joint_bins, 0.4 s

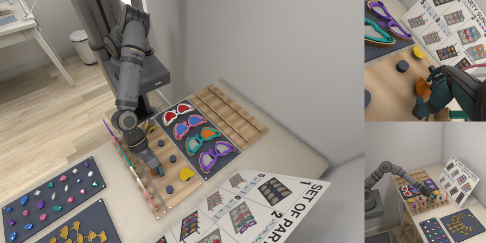R joints -15 47 -43 91 81 38 -77, 594 -107 839, -1 0 -100, 100 10 -1, 27, tips 13 12 91, 13 67 91, 5 37 63. Torso joints 496. Base. Camera 830 -128 1434, -50 29 -82, 52 85 -2

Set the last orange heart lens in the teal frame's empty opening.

128 128 128 128 128 128 128 60 129 132 128 129 122 128 128 128 128 128 128 128 128
